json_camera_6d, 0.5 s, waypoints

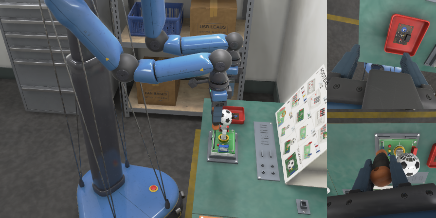R 190 22 1356, 2 80 60, -4 -60 80, 33. L 295 -95 1667, 3 80 60, -15 59 -79, 84. Base. Camera 1045, -3 -80 -60
{"right": {"position": [0.190, 0.022, 1.356], "rotation": [-0.999, 0.041, -0.013, -0.035, -0.598, 0.801], "gripper": 0.033}, "left": {"position": [0.295, -0.095, 1.667], "rotation": [0.989, 0.061, -0.137, -0.147, 0.594, -0.791], "gripper": 0.084}, "base": [0.000, 0.000, 0.000]}

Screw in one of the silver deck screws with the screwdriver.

{"right": {"position": [0.191, 0.022, 1.356], "rotation": [-0.338, 0.567, -0.751, -0.941, -0.182, 0.286], "gripper": 0.000}, "left": {"position": [0.295, -0.095, 1.667], "rotation": [0.989, 0.061, -0.137, -0.147, 0.594, -0.791], "gripper": 0.084}, "base": [0.000, 0.000, 0.000]}
